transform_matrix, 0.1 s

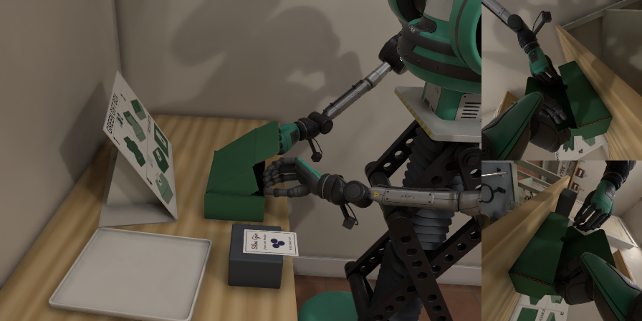R 410 -177 96, 96 -5 -27, 9 99 14, 0, tips 15 41 124, 21 53 126, 4 55 125, -12 57 120, -28 55 109. L 371 23 100, 96 2 -28, -5 99 -12, 18, tips 15 -30 124, 20 -62 125, 4 -62 125, -12 -65 121, -27 -64 109. Base. Camera 432 921 671, 1 -87 -49, -100 -4 4
right matrix: -0.259 0.093 0.961 0.410 0.157 0.986 -0.053 -0.177 -0.953 0.137 -0.270 0.096; gripper: 0.000; thumb: 0.015 0.041 0.124; index: 0.021 0.053 0.126; middle: 0.004 0.055 0.125; ring: -0.012 0.057 0.120; little: -0.028 0.055 0.109
left matrix: -0.279 -0.052 0.959 0.371 -0.132 0.991 0.015 0.023 -0.951 -0.122 -0.283 0.100; gripper: 0.018; thumb: 0.015 -0.030 0.124; index: 0.020 -0.062 0.125; middle: 0.004 -0.062 0.125; ring: -0.012 -0.065 0.121; little: -0.027 -0.064 0.109
base: 0.000 0.000 0.000

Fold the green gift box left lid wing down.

right matrix: -0.259 0.093 0.961 0.410 0.159 0.986 -0.052 -0.177 -0.953 0.139 -0.270 0.096; thumb: 0.017 0.059 0.117; index: 0.020 0.040 0.120; middle: 0.005 0.050 0.122
left matrix: -0.390 -0.106 0.915 0.368 -0.205 0.978 0.026 0.059 -0.898 -0.178 -0.403 0.107; gripper: 0.024; thumb: 0.015 -0.026 0.125; index: 0.021 -0.067 0.125; middle: 0.004 -0.067 0.125; ring: -0.012 -0.068 0.122; little: -0.027 -0.070 0.109
